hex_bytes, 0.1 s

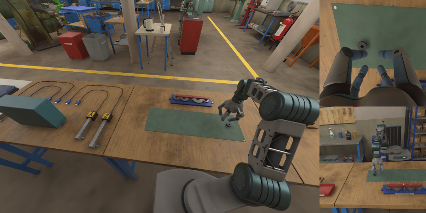R 464 631 482, 0 100 0, -64 0 77, 46, tips 0 -33 157, 33 0 158, 0 32 158, -32 0 157. Base. Camera 697, 0 74 68, 100 0 0

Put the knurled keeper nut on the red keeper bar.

8167698117FA7FE729B66800800800800800800800800800800800800800800800
